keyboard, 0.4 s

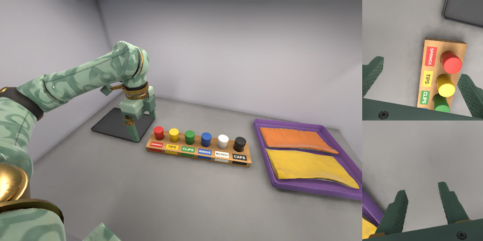R 402 380 54, 1 100 0, -39 1 -92, 45. L -122 333 353, 0 100 1, 30 -1 95, 107. Base. Head 32 41. Camera 1288, 0 66 75, 100 0 0

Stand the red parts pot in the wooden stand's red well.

L> a9 r3 s15 z3
